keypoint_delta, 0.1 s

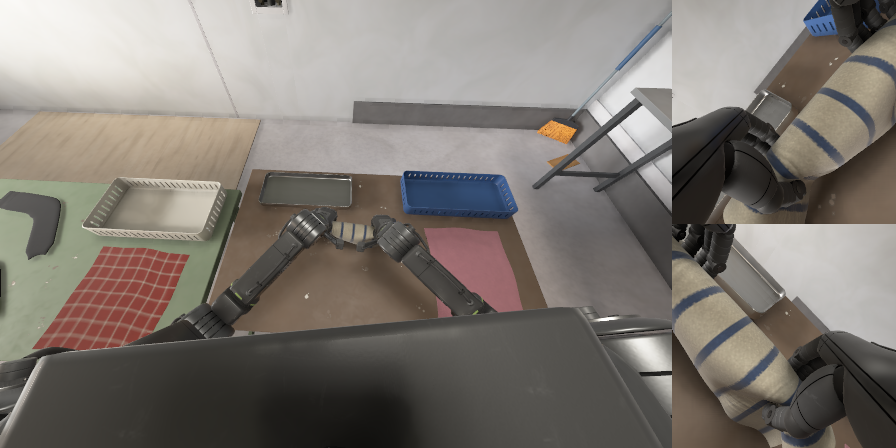R 121 615 313, 0 100 4, -1 -4 100, 20, tips 13 24 104, 17 58 105, 3 55 105, -10 53 102, -23 54 92. L -21 616 336, 1 100 4, -33 4 -94, 19, tips 13 -24 104, 17 -57 105, 3 -53 105, -11 -52 103, -23 -53 92. Base. Head -5 60. Camera 691, 0 87 50, 100 0 0

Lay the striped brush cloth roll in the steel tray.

R468487546501501512499499503t499500500i500498499m500497499r500499500l500499500 L467487543503500510499499502t500500499i500501500m500503500r500502499l500502500 B500500500
